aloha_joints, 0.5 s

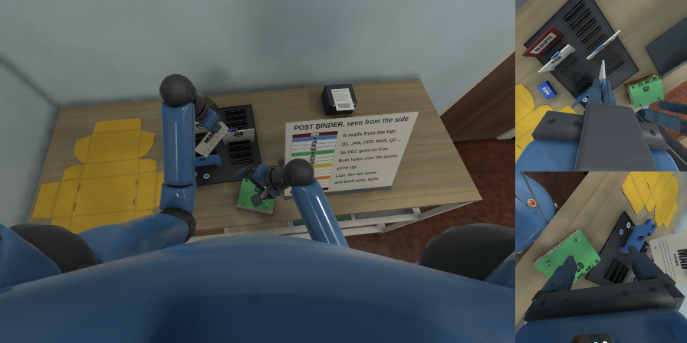R joints -26 -13 123 27 -84 60, 355 29 151, 16 58 -80, 45 68 58, 94. L joints -5 14 116 11 -114 -29, 523 135 234, 24 -20 -95, -64 -76 0, 7. Torso joints 753. Base. Head 0 66. Camera 90 0 855, 41 0 -91, 0 -100 0
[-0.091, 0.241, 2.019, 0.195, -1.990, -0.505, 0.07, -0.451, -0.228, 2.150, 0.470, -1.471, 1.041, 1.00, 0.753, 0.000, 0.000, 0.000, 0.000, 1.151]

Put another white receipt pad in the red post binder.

[0.050, -0.076, 2.146, 0.728, -1.864, -0.025, 0.00, -0.401, -0.294, 2.185, 0.627, -1.280, 0.450, 1.00, 0.753, 0.000, 0.000, 0.000, 0.000, 1.151]
